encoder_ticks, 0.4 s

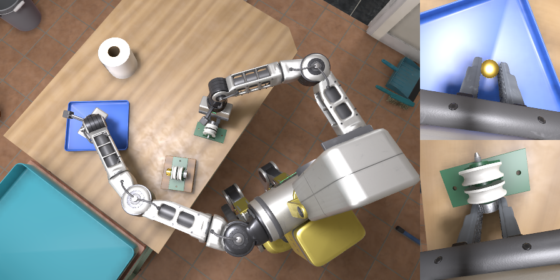R joints 97 5 -102 78 -67 73 -63, 419 75 35, -17 19 -97, 74 67 0, 23. L joints 87 44 -96 44 77 -55 -147, 663 482 26, 47 24 -85, 45 -89 0, 24. Torso joints 416. Base. Camera 189 229 1026, 17 -10 -98, -51 -86 0
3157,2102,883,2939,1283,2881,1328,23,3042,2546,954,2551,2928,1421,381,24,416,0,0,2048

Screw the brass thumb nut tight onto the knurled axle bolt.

3156,2166,880,3021,1280,2803,1488,0,3082,2601,961,2668,2874,1424,465,0,416,0,0,2048
